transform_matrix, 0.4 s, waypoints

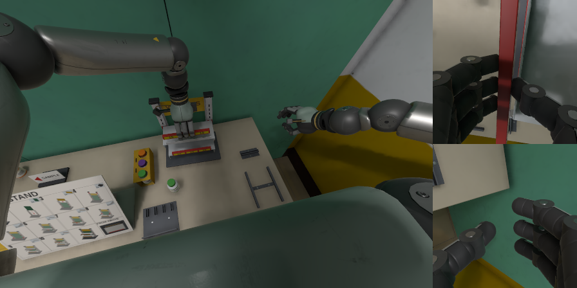R 481 -388 282, 68 15 -72, 73 -7 68, 16, tips 0 -18 145, 23 16 147, 0 16 147, -23 16 147. L 531 10 257, -18 2 -98, 98 -6 -18, 5, tips 0 13 144, 23 -11 146, 0 -10 146, -23 -10 146. Base. Camera 122 -19 785, 52 -12 -84, -23 -97 0
right matrix: -0.055 0.732 0.679 0.481 0.986 -0.069 0.155 -0.388 0.160 0.677 -0.718 0.282; gripper: 0.016; thumb: 0.000 -0.018 0.145; index: 0.023 0.016 0.147; middle: 0.000 0.016 0.147; ring: -0.023 0.016 0.147
left matrix: 0.067 0.982 -0.178 0.531 0.998 -0.064 0.024 0.010 0.013 -0.179 -0.984 0.257; gripper: 0.005; thumb: 0.000 0.013 0.144; index: 0.023 -0.011 0.146; middle: 0.000 -0.010 0.146; ring: -0.023 -0.010 0.146
base: 0.000 0.000 0.000

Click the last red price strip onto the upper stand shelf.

right matrix: -0.055 0.733 0.678 0.481 0.986 -0.069 0.155 -0.388 0.160 0.677 -0.718 0.282; index: 0.023 0.016 0.146; middle: 0.000 0.016 0.146; ring: -0.023 0.016 0.146
left matrix: 0.052 0.983 -0.175 0.530 0.999 -0.051 0.013 0.009 0.004 -0.175 -0.985 0.227; gripper: 0.000; thumb: 0.000 -0.020 0.125; index: 0.023 0.008 0.137; middle: 0.000 0.010 0.135; ring: -0.023 0.012 0.135
